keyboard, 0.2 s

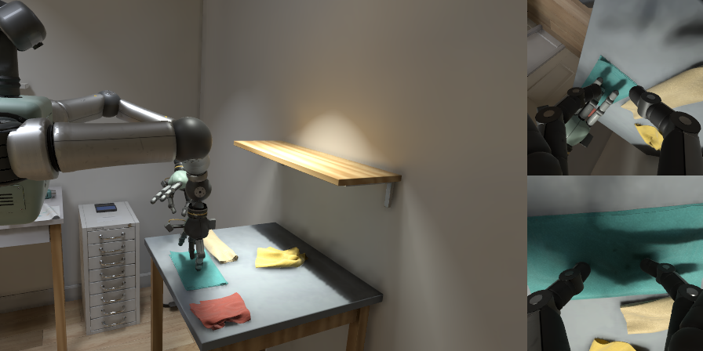R -177 529 1084, -2 100 3, -42 -4 91, 55, tips 0 -37 145, 23 102 129, 0 36 147, -23 102 129. L -274 441 1285, 6 82 -57, 58 44 69, 30, tips 0 25 145, 23 -102 129, 0 -23 146, -23 -103 129. Base. Camera 560, 2 22 98, 100 -7 0

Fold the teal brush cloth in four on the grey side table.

R> f3 L> w1 x1
